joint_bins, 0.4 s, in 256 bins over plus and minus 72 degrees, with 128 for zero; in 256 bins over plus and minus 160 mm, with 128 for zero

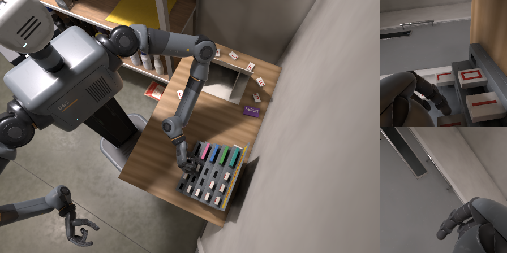R joints 41 83 -122 105 -62 -86 -122, 420 -368 116, 87 44 -21, 47 -87 14, 23, tips 16 19 123, 26 74 125, 6 44 75, -13 40 67. L joints 51 61 -105 107 -52 -55 71, 531 128 92, 83 27 -49, -41 89 -20, 16, tips 16 -25 123, 26 -69 125, 6 -45 64, -14 -43 56. Torso joints 779. Base. Camera 614 0 1145, -21 22 -95, 72 69 0

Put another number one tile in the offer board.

128 128 128 128 128 128 128 63 128 128 128 128 128 128 128 128 128 128 128 128 140 146 126 144 134 147 123 60 128 132 128 128 125 128 128 128 133 128 129 132 128 128 128 128
